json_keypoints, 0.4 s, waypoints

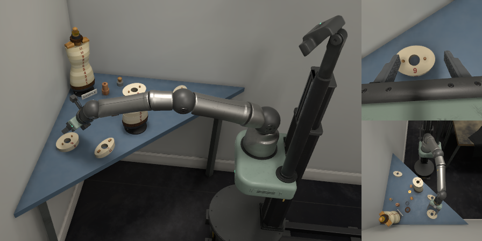R 874 36 104, 57 -29 -77, -48 -88 -2, 81. Base. Camera 352 1249 1364, 3 -72 -69, -99 -9 6
{"arm": {"points": [805.2, 70.5, 195.9, 898.0, 80.1, 105.1, 850.0, -8.7, 102.8]}, "base": [0.0, 0.0, 0.000]}

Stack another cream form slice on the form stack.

{"arm": {"points": [825.0, 88.3, 160.2, 923.4, 95.3, 75.2, 877.7, 5.3, 74.8]}, "base": [-0.2, 0.0, 0.000]}
